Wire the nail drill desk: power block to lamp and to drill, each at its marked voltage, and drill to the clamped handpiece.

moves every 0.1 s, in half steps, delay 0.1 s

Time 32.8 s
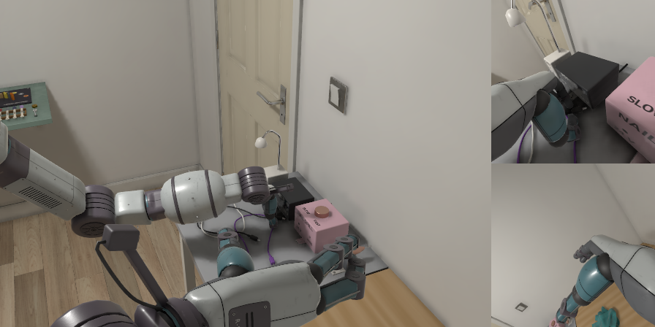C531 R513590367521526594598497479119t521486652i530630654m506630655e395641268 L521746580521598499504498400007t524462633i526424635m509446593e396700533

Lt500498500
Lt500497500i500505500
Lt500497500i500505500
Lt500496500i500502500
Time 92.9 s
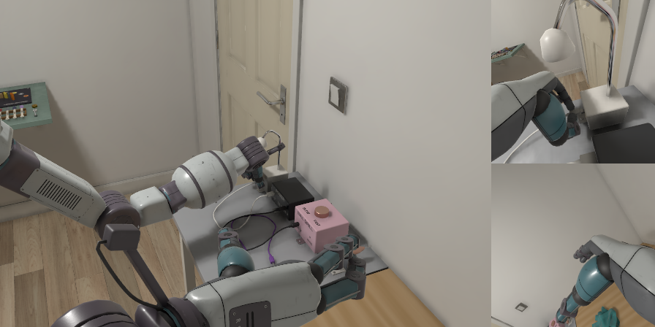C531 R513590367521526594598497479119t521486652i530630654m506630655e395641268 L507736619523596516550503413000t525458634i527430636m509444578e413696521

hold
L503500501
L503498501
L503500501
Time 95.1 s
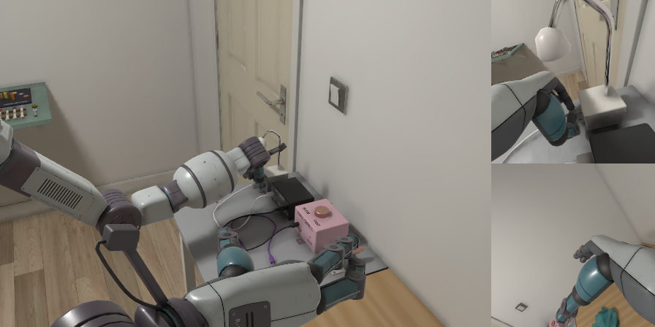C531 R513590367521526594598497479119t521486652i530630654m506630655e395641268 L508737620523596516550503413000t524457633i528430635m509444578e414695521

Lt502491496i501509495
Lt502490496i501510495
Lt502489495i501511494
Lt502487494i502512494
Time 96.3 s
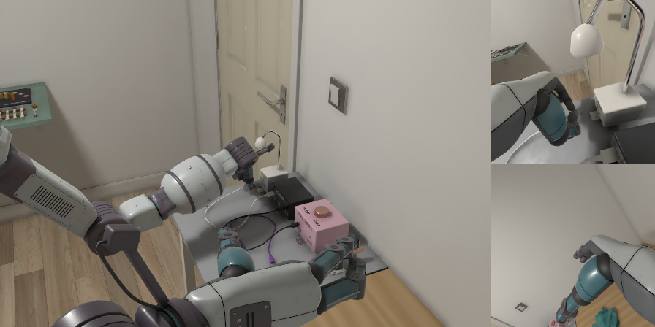C531 R513590367521526594598497479119t521486652i530630654m506630655e395641268 L496736615524596515551501414000t525458634i527430635m509444578e404703516

L475538501493492498500t502487493i502511494
L492536501t501491495i501507496
L500526500t501494497i501505498
L500516500
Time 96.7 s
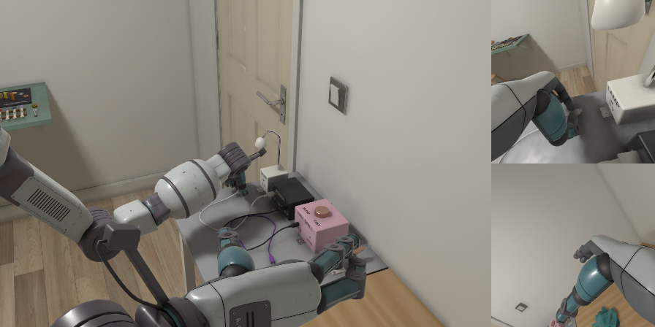C531 R513590368521526594598497479119t521486652i530630654m506630655e395641268 L493743615525596513554497416000t525458634i527430635m509444578e403705515

L500512500
L500512500
hold
Lt501493497i501506497
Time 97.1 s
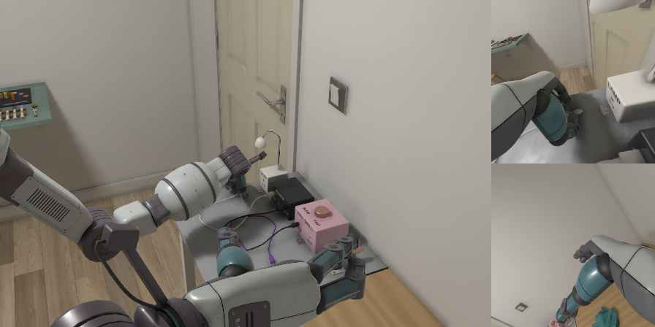C531 R513590367521526594598497479119t521486652i530630654m506630655e395641268 L493745615525596513554498416000t525458634i528430636m509444578e403705515

Lt500492496i501507496
Lt500491495i501508495
Lt500492496i501507496
Lt501497499i501502499
Lt500500501i501500500
Lt500501500i500499500
Lt500502500
Lt500502500i499498500
Lt500504500i499496500
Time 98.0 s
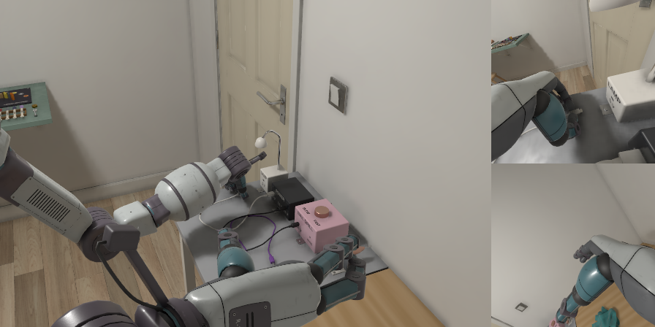C531 R513590367521526594598497479119t521486652i530630654m506630655e395641268 L493745615525596513554498416002t525459634i527429635m509444578e403705515

Lt500505500i499493500m500501504
L500500500t499503500m500501507
Lt499500500i500497500m500500507
Lt499498500m500500508
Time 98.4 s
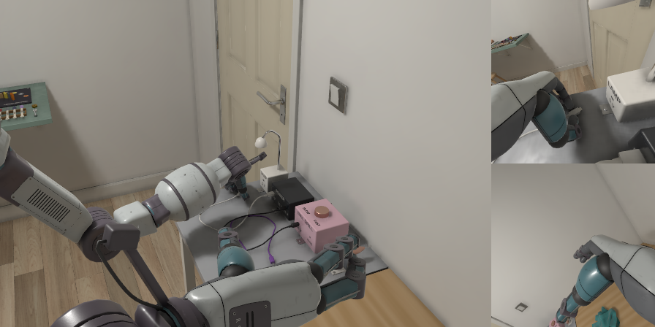C531 R513590367521526594598497479119t521486652i530630654m506630655e395641268 L493745615525596513554498416009t525463634i526423635m509445583e403705515

Lm500500507
Lm500501506
L500504500
L500506500
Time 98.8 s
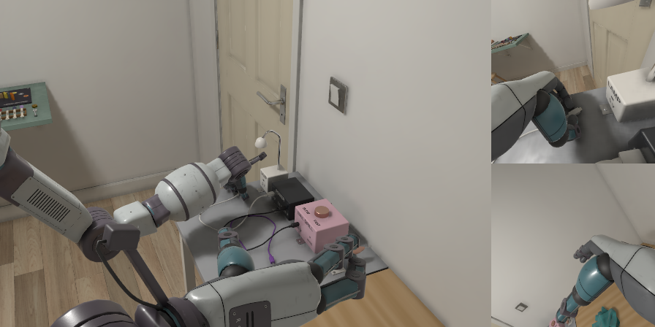C531 R513590367521526594598497479119t521486652i530630654m506630655e395641268 L493745615525596513554498416007t524462634i527422635m509446591e403705515

hold
hold
hold
L501506497500484500500t500497500i500503500e505492515
L502508493500470500500t500496500i500505500e516484522
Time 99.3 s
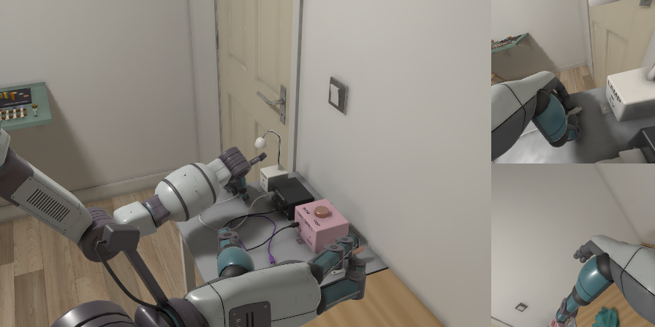C531 R513590367521526594598497479119t521486652i530630654m506630655e395641268 L493746615525596513554498416006t524461633i527422635m509446592e402705515

L502508495500464500500e529478515
L503506497498468501500t499497500i500504500
L502506499498480501500t500502500i500499500
Lt501497498i501504498m500500499
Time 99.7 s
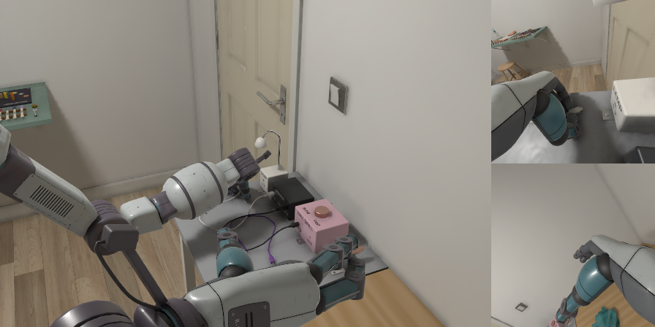C531 R513590367521526594598497479119t521486652i530630654m506630655e395641268 L493746614521596519573498432000t524457633i527427635m509446592e408700518

Lt502491496i502510495m500500496
Lt502487494i503513493
L502500499i502512494m500500496
L502494499t501486494i502513493m500500496
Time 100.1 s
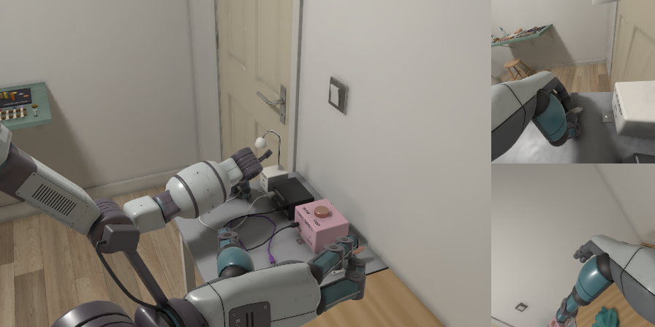C531 R513590367521526594598497479119t521486652i530630654m506630655e395641268 L493746614520596519574498433000t525457632i528428634m509446589e409700518

L500488500t501488495i501512494m500500496
L500482500t501492497i501509496m500500496
L500478500t502495499i501506498m500500496
L500476500i501506497m500500496
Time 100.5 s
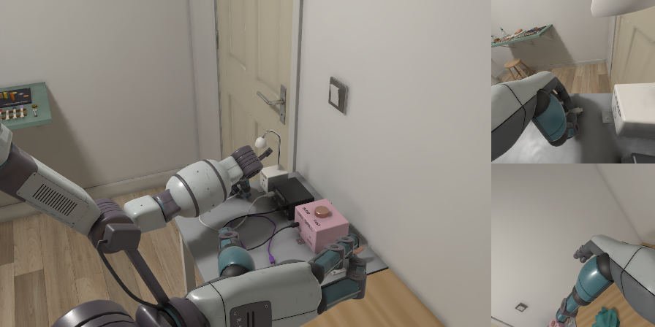C531 R513590367521526594598497479119t521486652i530630654m506630655e395641268 L493744614520596519574498433000t524456632i527428635m509446584e409700518

L500476500m500500496
L500478500t501493498i501507497m500499497
L500484500
hold
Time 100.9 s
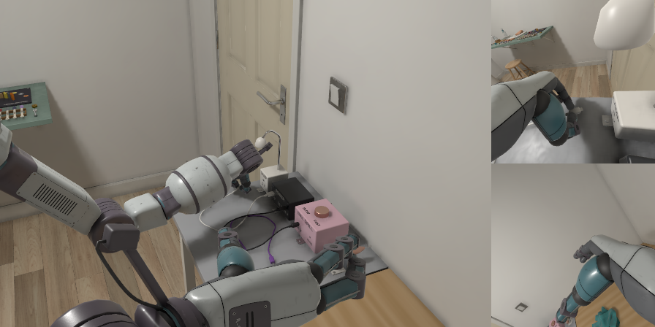C531 R513590367521526594598497479119t521486652i530630654m506630655e395641268 L493739614521596519574498433000t525457633i527428635m509445579e409700518

hold
hold
L500482500
L500466500501504502500
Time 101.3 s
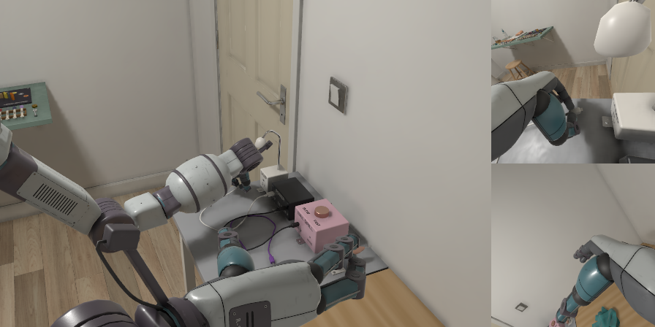C531 R513590367521526594598497479119t521486652i530630654m506630655e395641268 L493738614520596519574498433000t524456633i527428636m509445579e409700518

L499460498501520504500
L499474496504536505500
L502498499506542504500t501493497i501509496m500499500
L507518502505540502500t501491496i502510495
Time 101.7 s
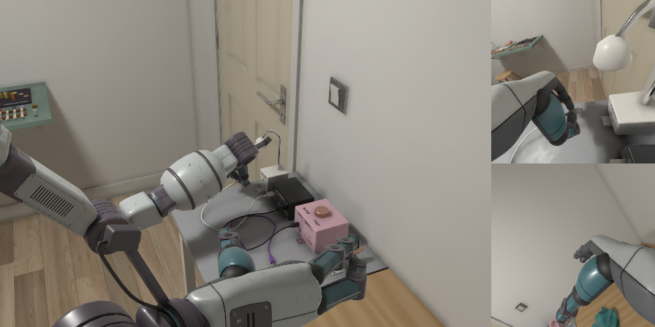C531 R513590367521526594598497479119t521486652i530630654m506630655e395641268 L493731614521596517561501421000t524456633i527428636m509445579e406701518

L513530506503526501500t502489495i503512494
L517528507t502487494i503513493
L514516503500502500500t502488494i502512493
Lt502490495i501511494m500500499
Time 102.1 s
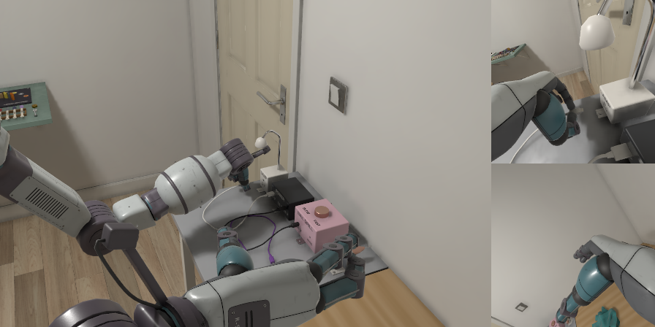C531 R513590368521526594598497479119t521486652i530630654m506630655e395641268 L496737615522596515548503412000t524456633i528429636m509444579e401704520

Lt501494497i500508496
hold
hold
Li501507496
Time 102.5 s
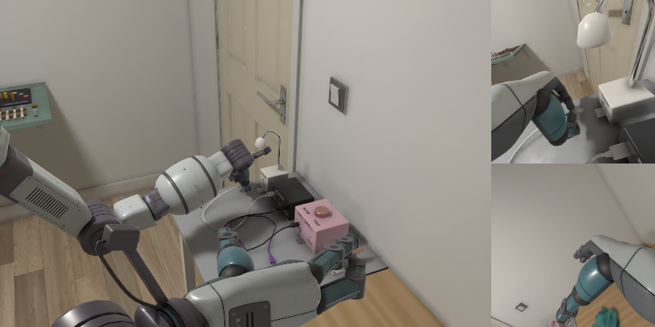C531 R513590367521526594598497479119t521486652i530630654m506630655e395641268 L496737615522596515548503412000t524457633i527429636m509444578e401704520

L503502501t502492496i502508495m500500501
L515500505t502489495i502511494
L530498513499498498500i502511493
L538498516t502488495i502512493
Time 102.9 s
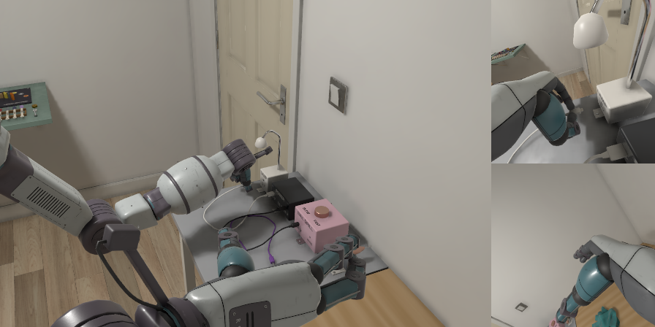C531 R513590367521526594598497479119t521486652i530630654m506630655e395641268 L499737616523596515548502413000t525457633i527429636m509444579e404702521

L536500517t502487494i502513493
L531500515t503486493i503514492
L526498512t502487494i502513493m500500499
L515498507
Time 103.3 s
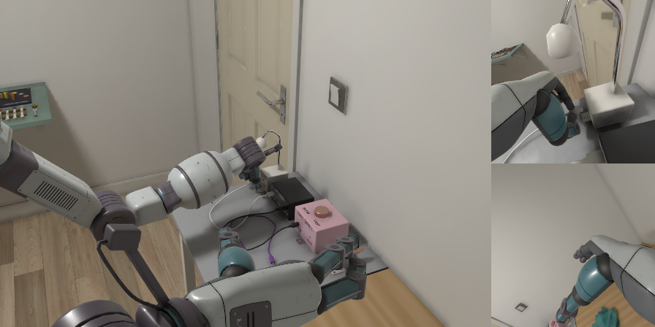C531 R513590367521526594598497479119t521486652i530630654m506630655e395641268 L506737619523596515549502413000t525457633i527429636m509444579e410697524

L505500502i502512493
hold
hold
hold
hold
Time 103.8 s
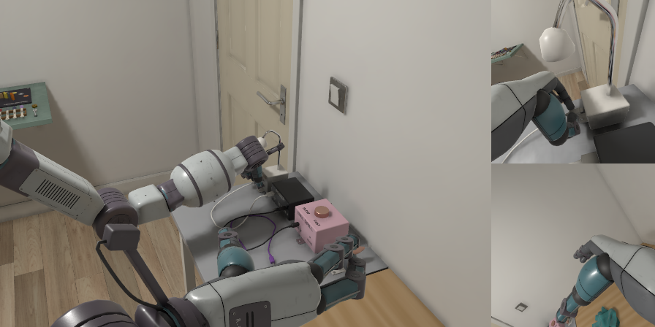C531 R513590367521526594598497479119t521486652i530630654m506630655e395641268 L506737619523596515549502413000t525457633i527429636m509444578e411696524

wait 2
L502500499
L504500501502498499500
L506500500
hold
L503500501
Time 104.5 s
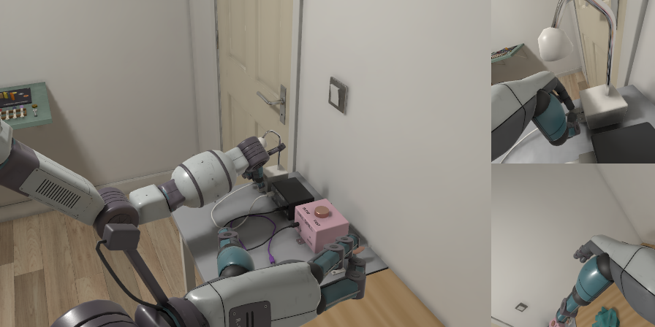C531 R513590367521526594598497479119t521486652i530630654m506630655e395641268 L507737619523596516550503413000t525457633i527429636m509444578e412696524

hold
L503500501
L503498501
L503500501
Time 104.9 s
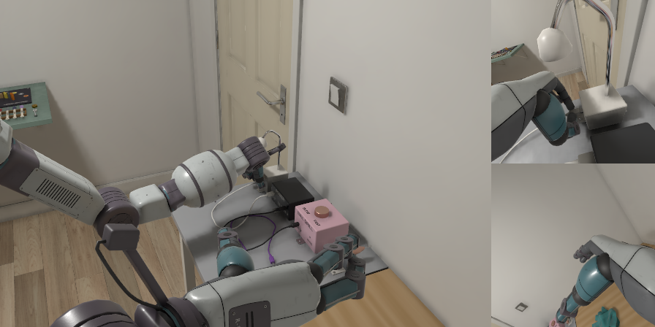C531 R513590367521526594598497479119t521486652i530630654m506630655e395641268 L507737619523596516550503413000t524457633i527429636m509444578e412695524

L503502501t503485493i503515491m500500501
L503502501t504483491i504517489
L504500501t504480490i505520488
Lt504478488i505522486
Lt504475486i505524483
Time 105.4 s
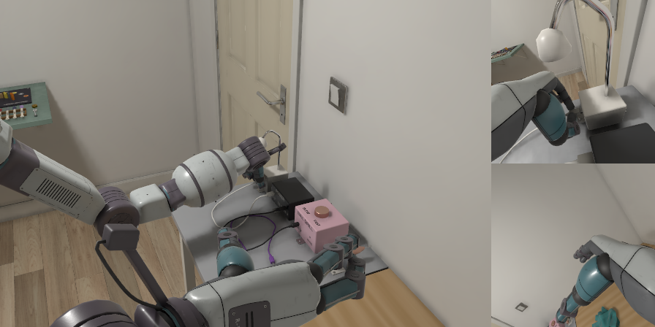C531 R513590367521526594598497479119t521486652i530630654m506630655e395641268 L508737619523596516550503413000t524456633i527429636m509444579e412695524

L503500501t505474485i506525482
hold
Lt505475485
hold
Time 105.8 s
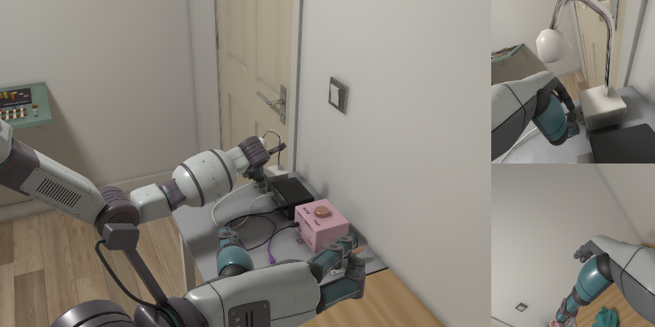C531 R513590367521526594598497479119t521486652i530630654m506630655e395641268 L508737620523596516550503413000t524456633i527429636m509444579e412695524

L504500501
L506500500501498502500
L509500501
L511502500500498500500
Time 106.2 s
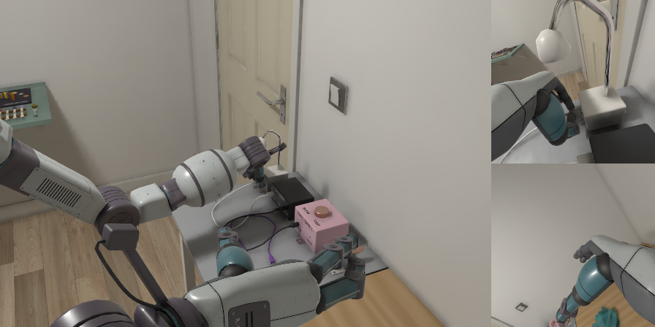C531 R513590367521526594598497479119t521486652i530630654m506630655e395641268 L508737620522596517551503414000t524456633i527429636m509444579e413694524

L511502500500498500500
L513500502500496500500
hold
L513500500500498500500
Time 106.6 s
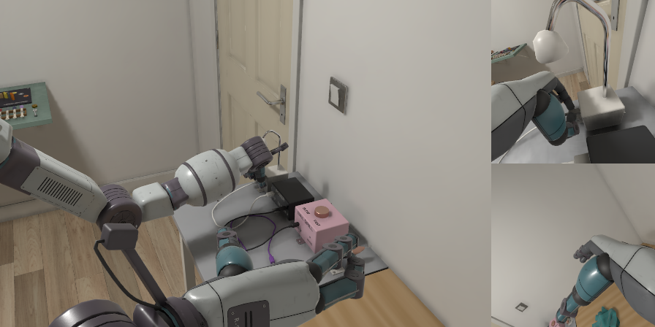C531 R513590367521526594598497479119t521486652i530630654m506630655e395641268 L509737620522596517553503415000t523456633i527428636m509444579e415693524

L513502500498498501500
L513502502498498501500
L513502502500498500500
L513502500
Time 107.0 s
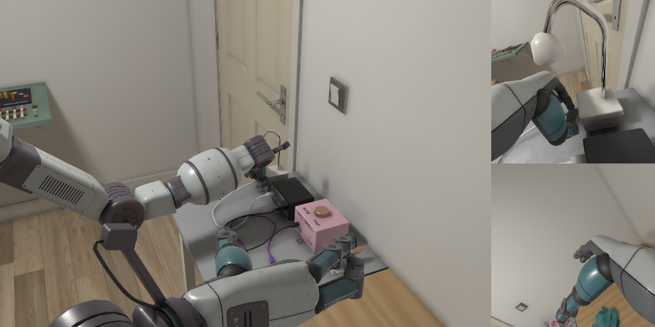C531 R512590367521526594598497479119t521486652i530630654m506630655e395641268 L509737620522596517554503416000t523456633i527428636m509444579e416692525

L515502499
L517502500
Lt506475485i506525482
hold
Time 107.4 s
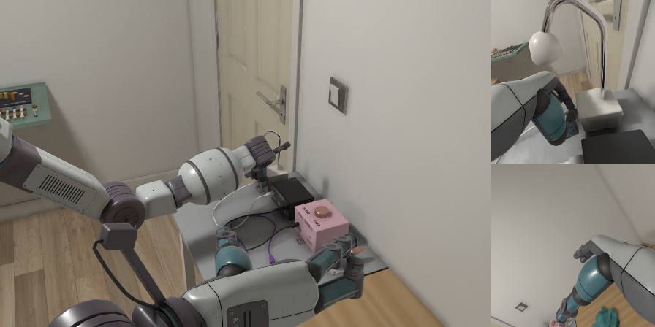C531 R512590367521526594598497479119t521486652i530630654m506630655e395641268 L510737620522596518555503416000t522455633i527428637m509444579e417691525

hold
hold
L506500498500500500500t506479488i505523485
L499500498t502491496i502510495
L499498498t500501500i499500500
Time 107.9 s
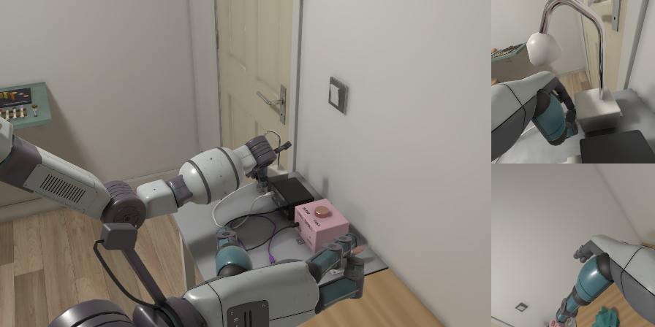C531 R513590367521526594598497479119t521486652i530630654m506630655e395641268 L510737621522596518555503416000t521455633i527428637m509444579e417692525

Li500499500
Li500499500
L499498498t500502500i500499500
L494486494t500503500i500498499e488510502
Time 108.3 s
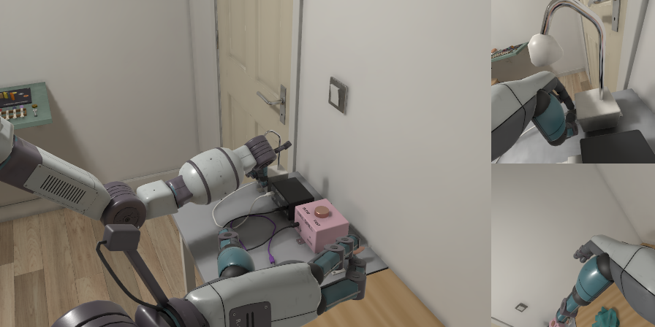C531 R513590367521526594598497479119t521486652i530630654m506630655e395641268 L510736620522596518555503416000t521456633i527426637m509444579e417692525

L486472486500504500500t500506500i499493499m500501503e478518497
L482464466500516500500t502508500i499492498m500501507
L484464444498532501500t502506500i499495499m500500507
L493482420498552501500t502503500m500500508
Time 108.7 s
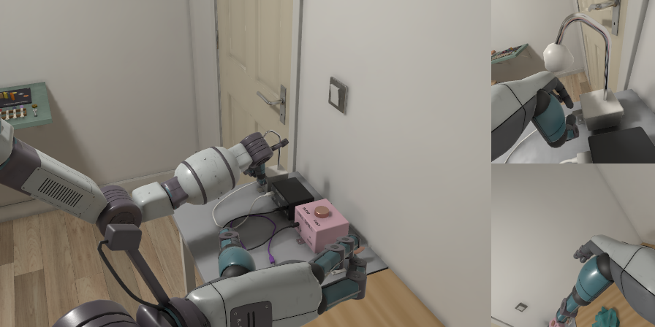C531 R513590368521526594598497479119t521486652i530630654m506630655e395641268 L508730615523596516548503412010t522463633i526419636m509445584e409698522

L505496407496566499500m500500507
L510504399496572499500m500501506e417548487
L512504398496574499500
L512506398496574499500
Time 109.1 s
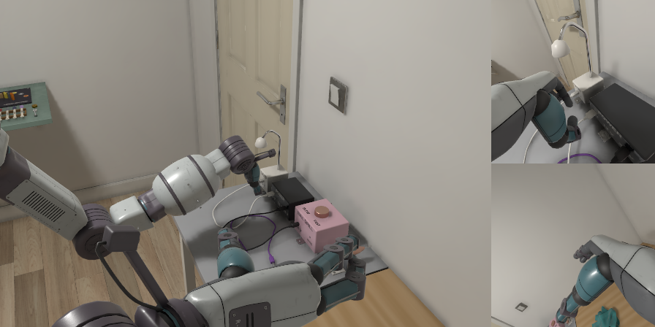C531 R513590367521526594598497479119t521486652i530630654m506630655e395641268 L509729595527596502503501400012t523464633i526419636m509446592e392708519

L514504397496574499500
L512506398496574501500
L514506397496576501500
L514506397497576499500e457496541
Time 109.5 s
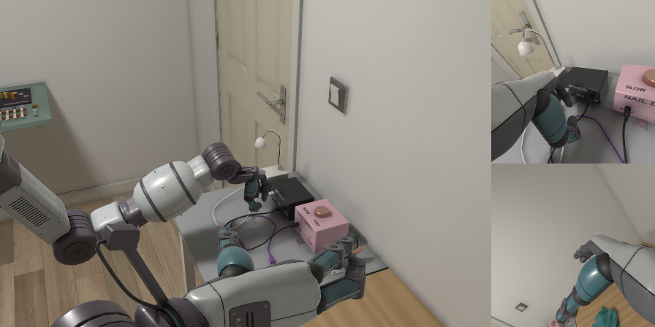C531 R513590367521526594598497479119t521486652i530630654m506630655e395641268 L511730573522597487452499412012t523464633i526419636m509446593e381711522

L514504397497574499500
L514506397498572501500
L514510402496570501500
L513524419496554499500
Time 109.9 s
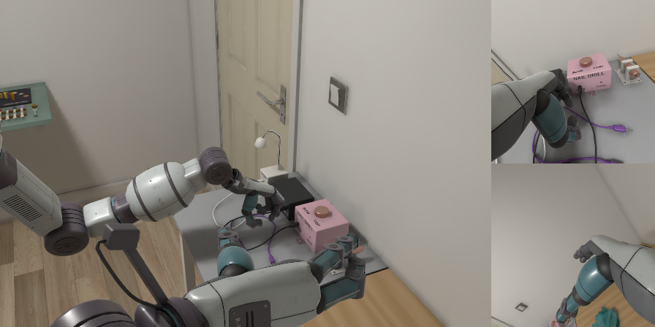C531 R513590367521526594598497479119t521486652i530630654m506630655e395641268 L513731551512597478414498449012t523464633i526419636m509446593e376709530

L511538441497534499500
L505544462497516499500
L505536479
L504520492
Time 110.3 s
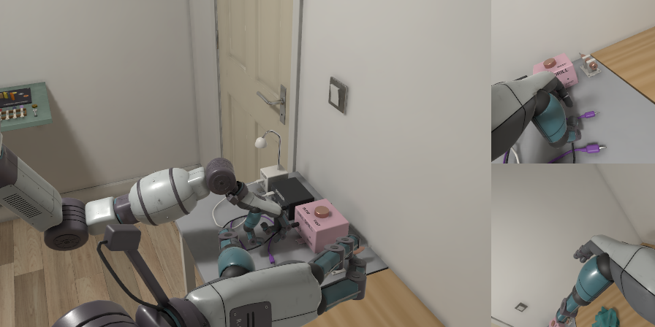C531 R513590367521526594598497479119t521486652i530630654m506630655e395641268 L515737539507597475405498468012t523464633i526419636m509446593e376709530

L501508497
hold
hold
L503506486
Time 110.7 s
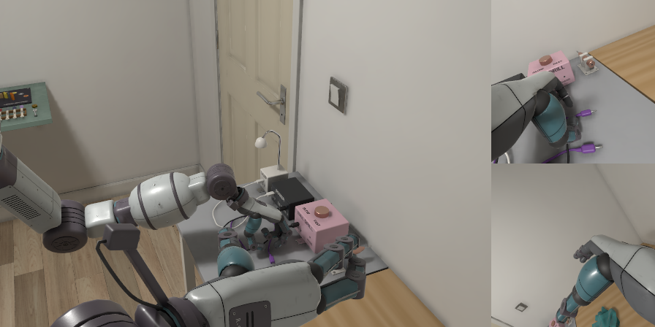C531 R513590367521526594598497479119t521486652i530630654m506630655e395641268 L515740538507596474405498468012t523464633i526419636m509446593e376709529

L507514472499498503500
L506522470
L504524482
L500524494
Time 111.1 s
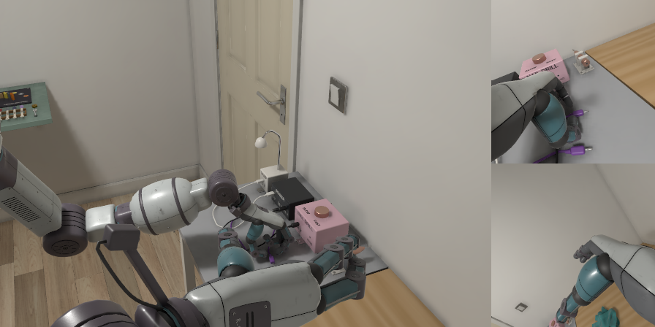C531 R513590367521526594598497479119t521486652i530630654m506630655e395641268 L516743533506596473405497468012t523464633i526419636m509446593e377710526

L499516498
L500508500
hold
hold
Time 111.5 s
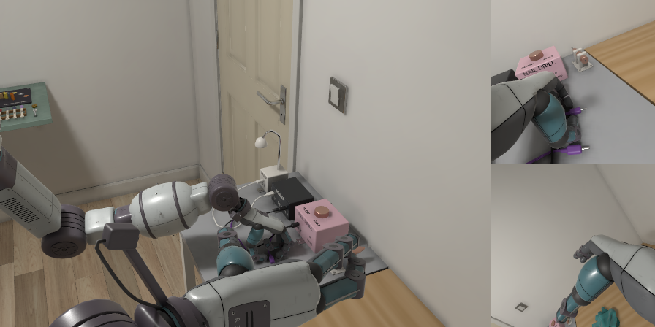C531 R513590367521526594598497479119t521486652i530630654m506630655e395641268 L516746533506596473405497467011t523464633i526419635m509446593e376711525

Lt501500501
Lt501499501i500501501
L500506500t501496500i501505500
Lt500496500
Li501505500
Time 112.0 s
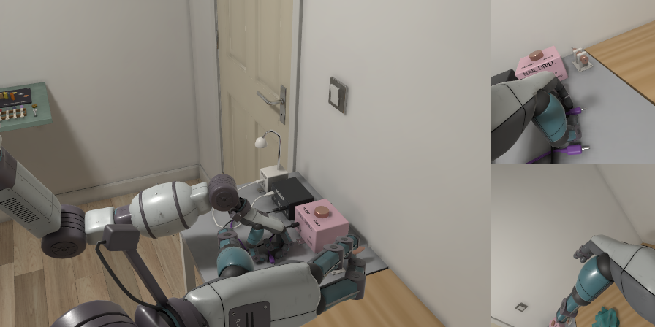C531 R513590367521526594598497479119t521486652i530630654m506630655e395641268 L516746533506596474405497467006t525461633i527423635m509446593e376711525

Li500504501
Li500504501
Lt500498501i500504501
Lt500497500i501505500
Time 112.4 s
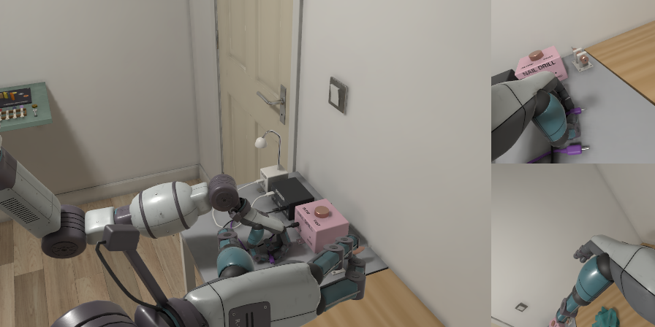C531 R513590367521526594598497479119t521486652i530630654m506630655e395641268 L517746533506596474405497467003t524460633i527427635m509446593e376711525

Lt500500501i500502500
L500502500t500497499i500503498m500500499
L500496500t500493497i501507496m500500496
L500488500t501490495i502510494
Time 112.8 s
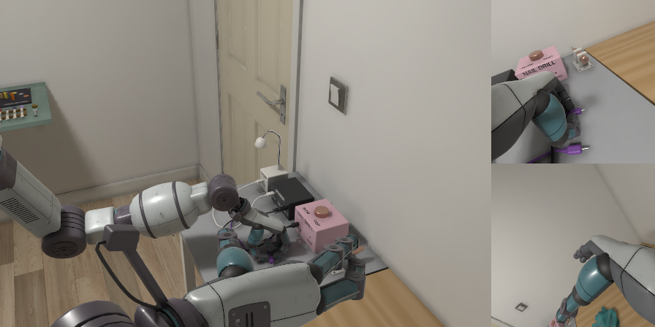C531 R513590367521526594598497479119t521486652i530630654m506630655e395641268 L516746533506596474405497467000t524458633i527429635m509446591e376711525

L500480500t501492496i502508495m500500496
L500478500t500494498i501506497m500500496
L498478501t500496499i501505498m500500496
L500476500m500500496
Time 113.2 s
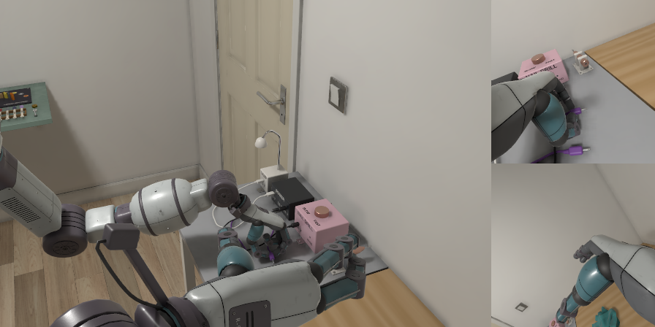C531 R513590367521526594598497479119t521486652i530630654m506630655e395641268 L516741533506596473406497467000t524458632i527429635m509446586e377710526

L500476500m500500496
L500486500m500500496
hold
Lm500499497
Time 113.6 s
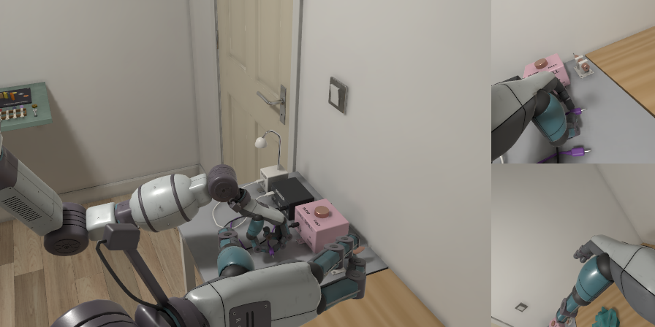C531 R513590367521526594598497479119t521486652i530630654m506630655e395641268 L516738533506596473406497467000t524458632i527429635m509446581e378710527

hold
L500496500
L501480502500494500500
L503464501499486498500
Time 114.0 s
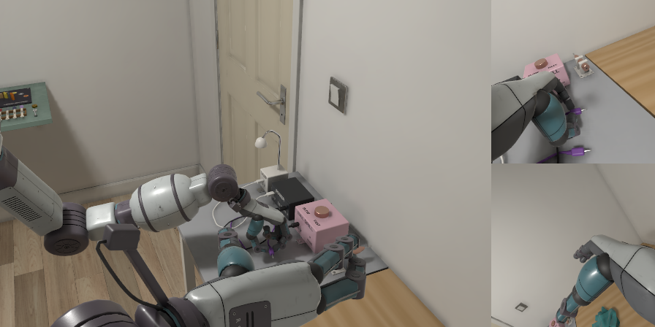C531 R513590367521526594598497479119t521486652i530630654m506630655e395641268 L516737533506596474406497466000t524458632i527429635m509445579e378710527

L504458499499470498500
L504464499500452500500
L506480498500438500500t501495498i501506497
L508496497500430500500t501494498i501508496e521518427
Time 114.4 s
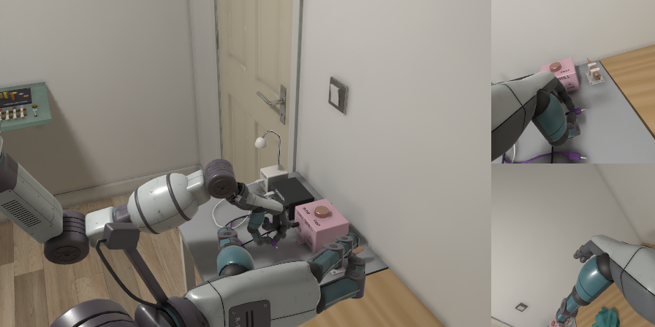C531 R513590367521526594598497479119t521486652i530630654m506630655e395641268 L518729534515596476421497439000t524458632i527429635m509445579e380713517

L507506495501426502500t501492497e523510447
L508506497503426501500t501491497i502510495e528498477
L508506497503426501500t501490496i502511494e536490494
L508506497503426501500t501489495i502512493e547484496
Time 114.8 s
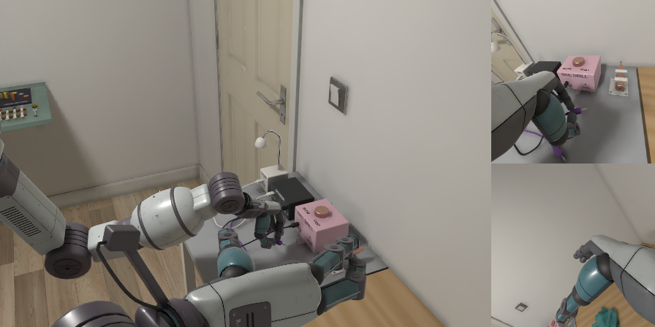C531 R513590367521526594598497479119t521486652i530630654m506630655e395641268 L519730534525596487463497407000t524457633i527429635m509445579e386714510

L507506495503426503500e560476502
L509506495505426502500e571472491
L510504499505426502500e578474463
L509508497505428502500e583474441
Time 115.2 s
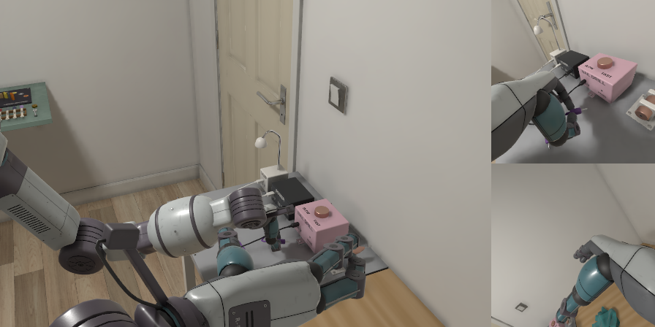C531 R513590367521526594598497479119t521486652i530630654m506630655e395641268 L521731534528596502509499400000t524457633i527429635m509445579e395710509

L512512498503436503500e581470441
L517518500503448503500
L521526505503468503500
L519528506
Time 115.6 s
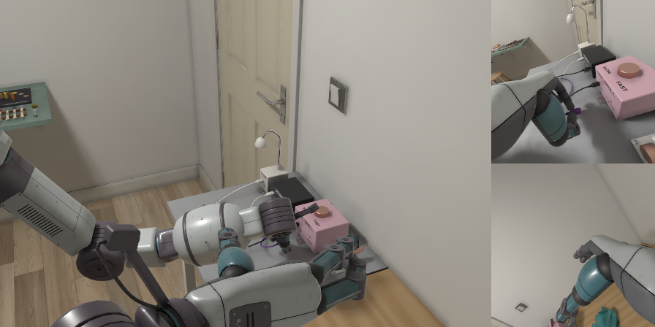C531 R513590367521526594598497479119t521486652i530630654m506630655e395641268 L524735534522596515551502414000t524457633i527429635m509445579e413703496

L511518507
L503504503500500500500
Lt501492497i502509495m500499499
Lt501496499i501506497
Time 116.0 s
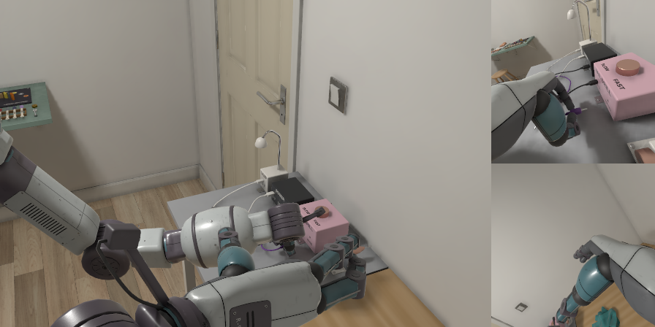C531 R513590367521526594598497479119t521486652i530630654m506630655e395641268 L525737535522596516552502414000t524457633i527429635m509444579e415702496

hold
L508502506
L522502515500502500500
L532500523
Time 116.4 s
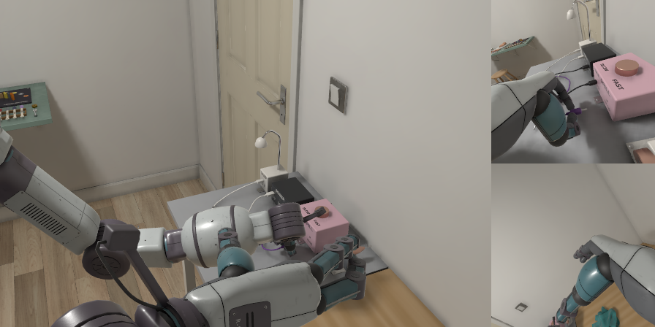C531 R513590367521526594598497479119t521486652i530630654m506630655e395641268 L527737536522596516551502414001t525458633i527429635m509444578e416701497

L532502525t500495498
L530500519t501493497i502507496
L526500514t501492497i502509496
L520498510t501491497i502510495
